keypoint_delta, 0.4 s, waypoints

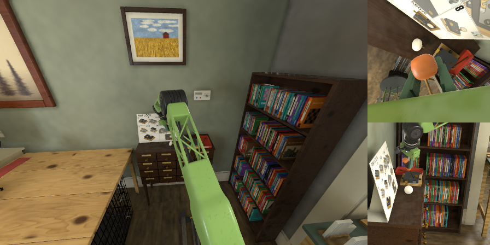R -137 566 1038, 31 94 13, 55 -29 78, 32. Camera 744, 0 43 90, 100 0 0

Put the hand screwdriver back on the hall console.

R381558506587459507539478463
